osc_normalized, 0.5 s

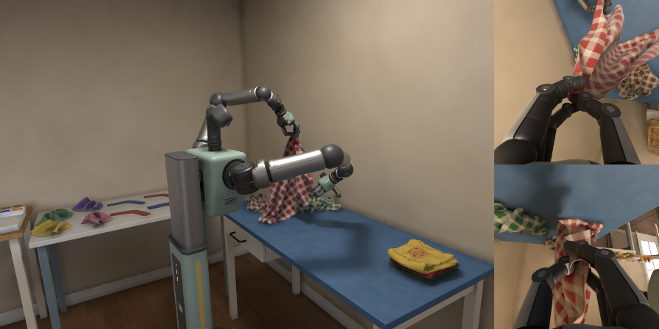R 585 -67 1030, -25 71 -65, -93 -37 -5, 0, tips 0 -4 145, 23 -10 141, 0 12 149, -23 -5 143. L 570 65 1338, 56 0 -83, -73 47 -49, 0, tips 0 -1 141, 23 7 142, 0 -13 149, -23 6 141. Base. Camera -564 -1326 1559, 50 84 -21, 85 -52 -5

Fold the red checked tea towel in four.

[0.061, -0.215, 0.369, -0.121, -0.170, -0.233, 1.00, 0.000, 0.000, 0.000, 0.000, 0.000, 0.000, 0.000, 0.000, 0.000, 0.000, 0.000, 0.000, 0.073, 0.107, 0.098, -0.021, -0.062, 0.029, 0.99, 0.000, 0.000, 0.000, 0.000, 0.000, 0.000, 0.000, 0.000, 0.000, 0.000, 0.000, 0.000, 0.000, 0.000, 0.000]
